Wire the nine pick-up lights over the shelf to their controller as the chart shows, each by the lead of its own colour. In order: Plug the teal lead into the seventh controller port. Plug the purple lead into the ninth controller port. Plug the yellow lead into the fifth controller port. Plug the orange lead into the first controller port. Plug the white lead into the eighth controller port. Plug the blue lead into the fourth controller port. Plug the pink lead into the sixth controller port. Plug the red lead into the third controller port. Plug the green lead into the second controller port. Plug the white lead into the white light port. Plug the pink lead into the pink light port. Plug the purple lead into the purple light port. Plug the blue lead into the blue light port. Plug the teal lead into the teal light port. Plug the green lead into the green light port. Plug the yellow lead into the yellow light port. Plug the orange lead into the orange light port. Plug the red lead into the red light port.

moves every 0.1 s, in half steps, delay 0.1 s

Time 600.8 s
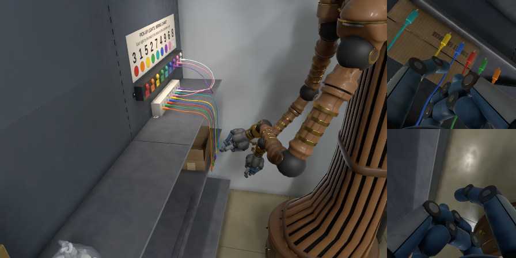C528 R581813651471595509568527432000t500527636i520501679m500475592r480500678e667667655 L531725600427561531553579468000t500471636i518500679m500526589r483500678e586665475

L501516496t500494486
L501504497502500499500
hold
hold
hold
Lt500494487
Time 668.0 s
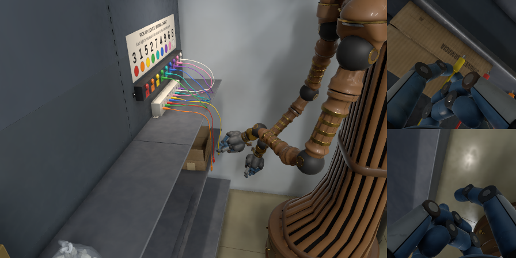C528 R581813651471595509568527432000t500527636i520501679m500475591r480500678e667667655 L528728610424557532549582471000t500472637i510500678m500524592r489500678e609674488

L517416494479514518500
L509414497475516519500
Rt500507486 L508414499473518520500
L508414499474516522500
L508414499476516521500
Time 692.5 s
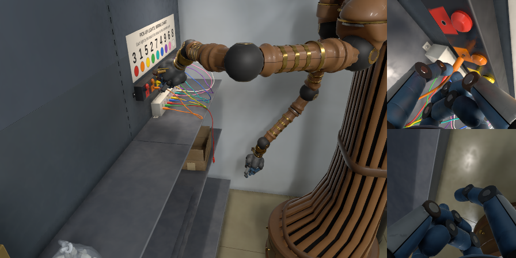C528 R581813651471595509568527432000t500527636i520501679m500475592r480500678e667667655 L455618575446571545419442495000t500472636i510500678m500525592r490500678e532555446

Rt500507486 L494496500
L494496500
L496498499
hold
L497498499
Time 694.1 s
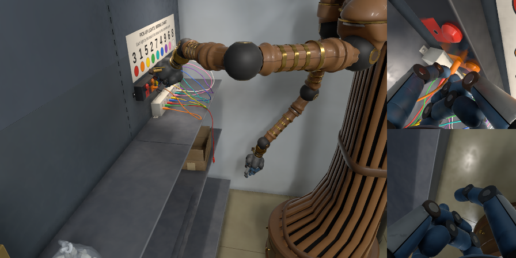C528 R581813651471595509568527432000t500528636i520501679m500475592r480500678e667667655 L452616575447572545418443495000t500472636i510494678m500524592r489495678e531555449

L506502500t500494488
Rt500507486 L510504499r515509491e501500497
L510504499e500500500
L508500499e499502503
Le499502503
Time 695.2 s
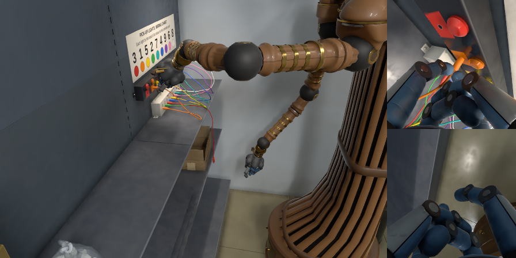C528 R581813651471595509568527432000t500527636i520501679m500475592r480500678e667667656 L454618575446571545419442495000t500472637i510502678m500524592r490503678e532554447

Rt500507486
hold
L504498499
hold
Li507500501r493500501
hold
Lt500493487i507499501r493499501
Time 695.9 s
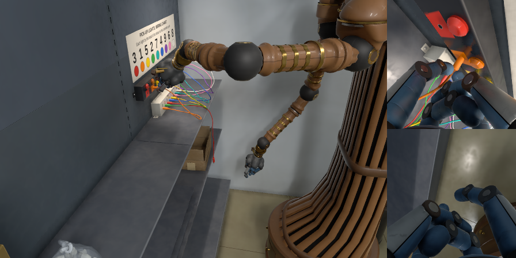C528 R581813651471595509568527432000t500528636i520501679m500475592r480500678e667667656 L454617575446571545419442495000t500472637i513502678m500524592r488504678e532554447

Lt500493485i507499500r493499500
Li502499500r498498500
Rt500507486 Li500499500r500498500
Lt500494488
hold
Rt500507485 Li499500500r501499501
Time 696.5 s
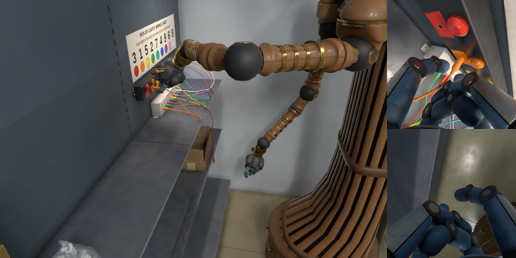C528 R581813651471595509568527432000t500528637i520501679m500475592r480500678e667667656 L454617575446571545419442495000t500472637i518500679m500524593r482501678e532554447

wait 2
L521484495
L545470488t500493487
Rt500507486 L568468482
L587474482t500494486e520476467
L598486482502498499500t500494485
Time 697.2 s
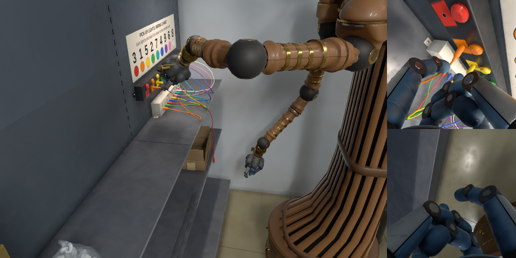C528 R581813651471595509568527432000t500528637i520501679m500476592r480500678e667667656 L463613573446571545419442494000t500472637i518500679m500524592r483500679e535551442

L601504485506492498500
Rt500506485 L594526496511484496500
L584540508518476496500
L574548516520470497500
L568550518520470497500t500493486
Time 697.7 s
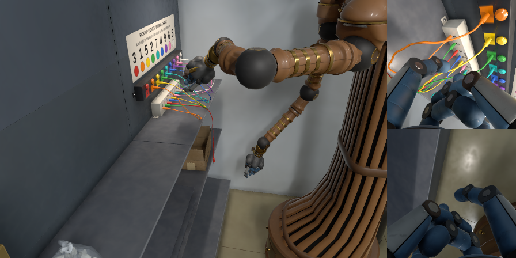C528 R581813651471595509568527432000t500528636i520501679m500475591r480500678e667667656 L488616570442568545419444480000t500473636i517500679m500525592r483500679e538559435

L567550521520470495500
L566548519520470497500
Rt500507486 L568550518520470497500
L567550516520468497500
L564550518522468496500
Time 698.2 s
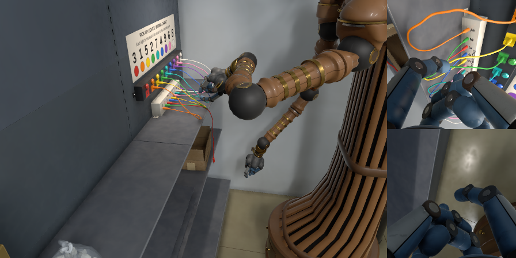C528 R581813651471595509568527432000t500527636i520501679m500475592r480500678e667667656 L508631575431561539429456444000t500472636i517500679m500525592r483500679e535591447

L560550519522470496500
L555552517521472495500
L550554514521472495500
L543554512521472495500e525582546
L536552513523472492500e529576539
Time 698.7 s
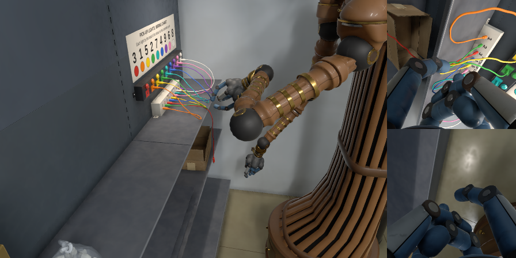C528 R581813651471595509568527432000t500527636i520501679m500476592r480500678e667667656 L522645579425558532447475419000t500473636i517500679m500524592r483500679e540617461

L527554511524474491500t500493486
Rt500507486 L522554509524476491500
L517554507526478491500t500493485
L511554507528478490500
Rt500507485 L506556504528478490500
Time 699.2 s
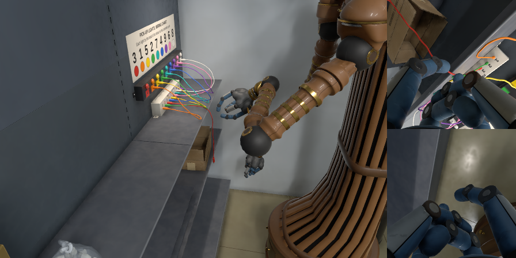C528 R581813651471595509568527432000t500528637i520501679m500476592r480500678e667667656 L528659582423558528465498406000t500472637i517500679m500525592r483500679e549633465

L502554506528480488500
L501554504528480488500
L501554504528480490500t500493486
L504554505528480490500e547538496
Rt500507486 L504554505528480488500
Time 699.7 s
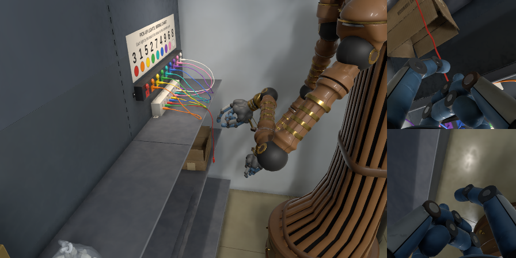C528 R581813651471595509568527432000t500528636i520501679m500476592r480500678e667667656 L528674584424559527486526405000t500472636i517500679m500524592r483500679e564648463

L502554506528480488500
L501554504528480488500
L503554503528480488500
Rt500506485 L503556503528480490500
L502554506528480490500
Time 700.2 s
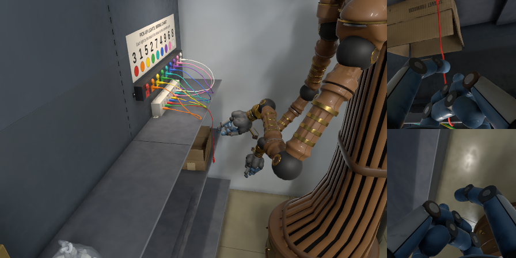C528 R581813651471595509568527432000t500528637i520501679m500476592r480500678e667667656 L529690585426561528510551415000t500472637i517500679m500525591r483500679e579658462

L502554506528480488500
L501554504528480488500
L504554505528480490500t500493486
L503554503528480490500
Rt500507486 L503556503528480488500
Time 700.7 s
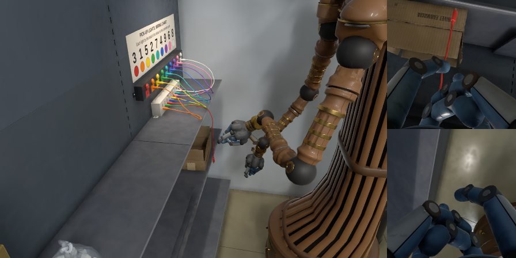C528 R581813651471595509568527432000t500527636i520501679m500475592r480500678e667667656 L529708588426561529534571438000t500472637i517500679m500524592r483500679e594666464

L501554504528480488500t500494485
L502554506528480488500
L501550504526482489500
L503544503522484490500
L503532501517488494500
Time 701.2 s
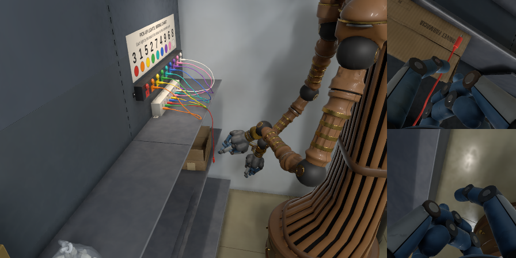C528 R581813651471595509568527432000t500528636i520501679m500475592r480500678e667667656 L529722589428562531551578463000t500473636i517500679m500525591r483500679e602670466

L503522501513492495500
L501512497t500493486
L501502497502498499500
Rt500507486
L502498499
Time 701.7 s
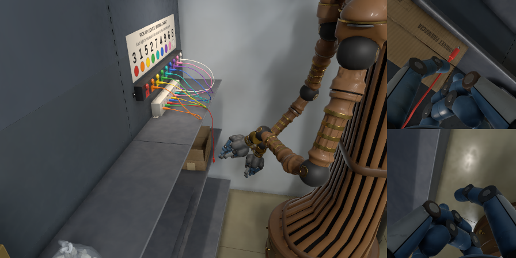C528 R581813651471595509568527432000t500527636i520501679m500476592r480500678e667667656 L529727590428562531556579475000t500472636i517500679m500525592r483500679e605671467

hold
Rt500507485
L499498498
hold
hold
Lt500493486
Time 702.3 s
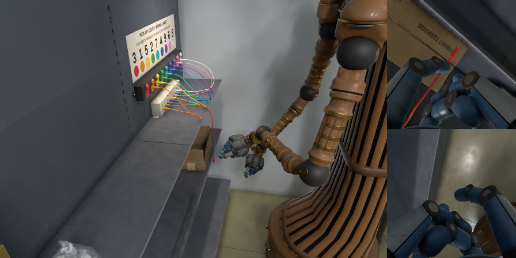C528 R581813651471595509568527432000t500528636i520501679m500476592r480500678e667667656 L529727590428562531556579475000t500473636i517500679m500524592r483500679e605671468

Rt500507486
hold
L492506503
L476516511499500503500
Rt500506485 L467524514
L463528515499502503500
L465526515
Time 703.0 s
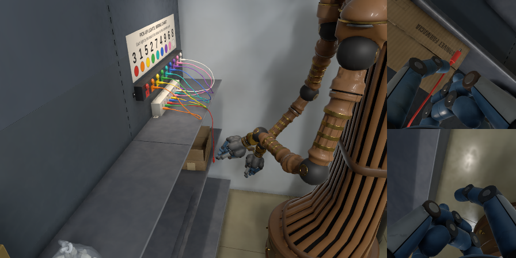C528 R581813651471595509568527432000t500528637i520501679m500476592r480500678e667667656 L524731592427561531555579474000t500472636i517500679m500525592r483500679e607672472

L476520509500500500500
L487510505
L496502499t500493486e510502509
Rt500507486
Lt500494485
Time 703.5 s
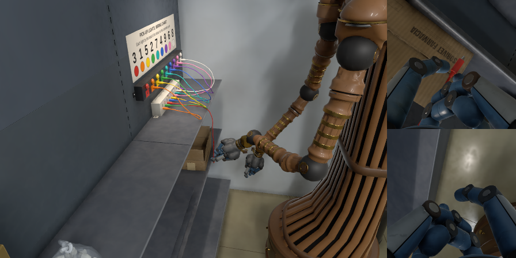C528 R581813651471595509568527432000t500527636i520501679m500475592r480500678e667667655 L518736595427561531555579473000t500472637i517500679m500524592r483500679e610674479

hold
Li491500498r510500497
hold
Li490500497r511500496
Li489499495r512500494
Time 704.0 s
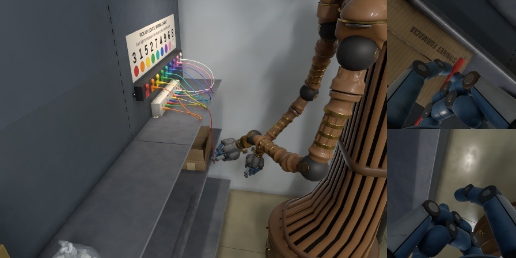C528 R581813651471595509568527432000t500528636i520501679m500475592r480500678e667667655 L518736595427561531555579473000t500473636i512500678m500525592r489500678e610674479

Lt500493486i487499493r514500492
Li485499492r515500491
Rt500507486 Li485499491
hold
Li485499491
Rt500507485
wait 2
L516482492498500501500
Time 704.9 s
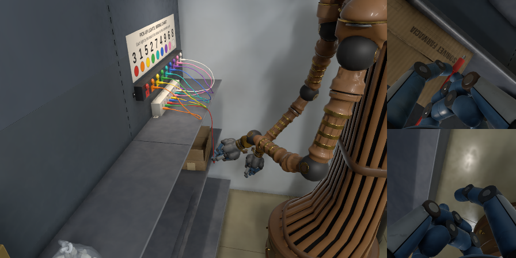C528 R581813651471595509568527432000t500528637i520501679m500475592r480500678e667667656 L518736595427561531555579473000t500472636i511500678m500525592r490499678e610674479

L533464486496502501500
Rt500507486 L533452484489510506500
L526446489480516509500
L515444495474518509500
L508446499472520510500
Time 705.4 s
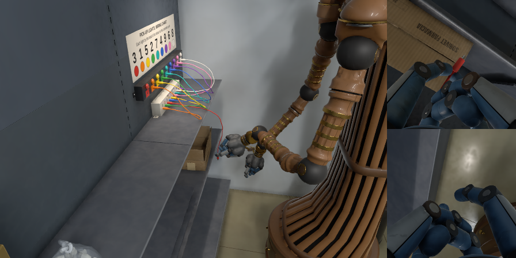C528 R581813651471595509568527432000t500528637i520501679m500476592r480500678e667667656 L524726592427560531549579463000t500473636i511500678m500524592r490499678e604671471

Rt500506485 L504448501472520512500
L504448499472520512500
L506450500472520512500
L506448498472520512500
L504448499472520512500
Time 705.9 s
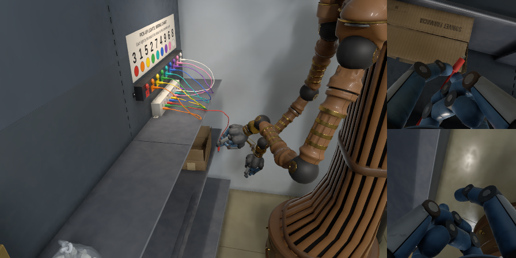C528 R581813651471595509568527432000t500527636i520501679m500475592r480500678e667667655 L526712592426560529531569435000t500472636i511500678m500525592r490499678e594667469

L504450499474520511500e468486501
Rt500507486 L504450499474520511500e466486501
L506448500472520512500e459482504
L506448498472520512500e455478505
L506450498472518512500e455476505
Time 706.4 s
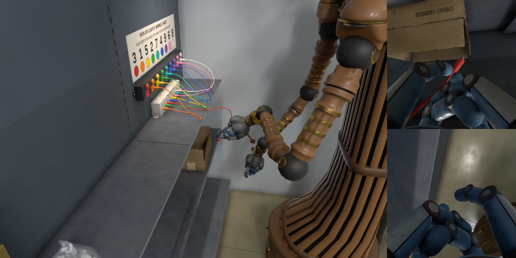C528 R581813651471595509568527432000t500528636i520501679m500475592r480500678e667667656 L527698592425559528508551414000t500472636i511500678m500525592r490499678e584663469

L506452498472520512500
L506450498474520511500
L504448499474520511500
L504448499472520512500
L503448497472520512500
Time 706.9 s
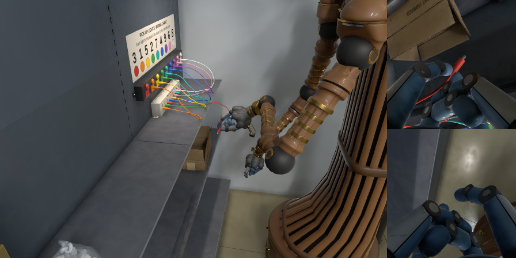C528 R581813651471595509568527432000t500527636i520501679m500476592r480500678e667667656 L528684592423558528486527405000t500472636i511500678m500524592r490499678e571655470

Rt500507486 L499446496474520511500
L495442493474520509500
L495440491474522509500
Rt500507485 L492440490474522509500
L489440487474522509500
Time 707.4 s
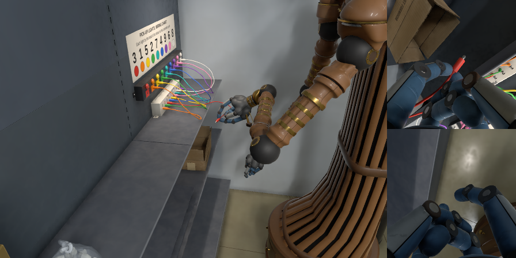C528 R581813651471595509568527432000t500528637i520501679m500475592r480500678e667667656 L527667591423557529462496408000t500473636i511500678m500524592r490499678e554640471

L485436486476524509500
L482434485476524509500e446426485
L479432484476524509500
Rt500507486 L479430482476524509500
L478428480476524509500
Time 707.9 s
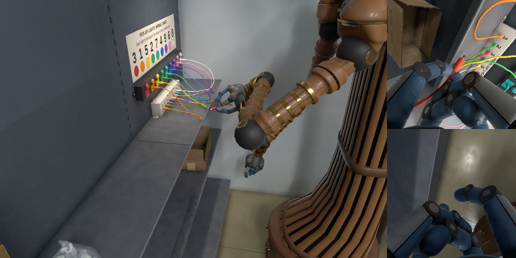C528 R581813651471595509568527432000t500528636i520501679m500476592r480500678e667667656 L523651588425557533445473421000t500472636i511500678m500525592r490499678e542624468

L479430482475524507500
L477430483475524507500
Rt500506485 L474428482475524507500
L476428481475524507500
L474430480477526508500
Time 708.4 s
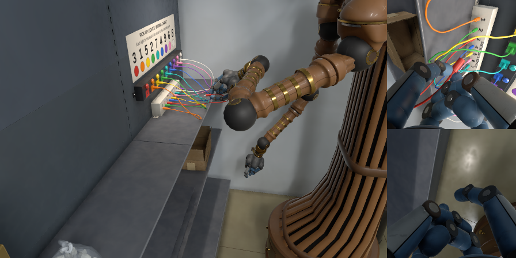C528 R581813651471595509568527432000t500528636i520501679m500475592r480500678e667667656 L515629583428560536431449448000t500472636i511499678m500524592r490499678e531595459

L465434474477526506500
L456438467478526504500
L440448458480526498500
Rt500507486 L426462448483526493500
L418480442488524489500e539448418
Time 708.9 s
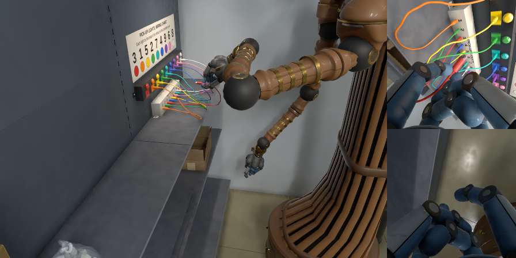C528 R581813651471595509568527432000t500527636i520501679m500475592r480500678e667667656 L505615576434565539425439475000t500473636i511499678m500524592r490499678e532576446

L413496440493520487500e540466426
L413506440497516486500
L413510440499514485500
L410512445499512485500
L410514456500510487500
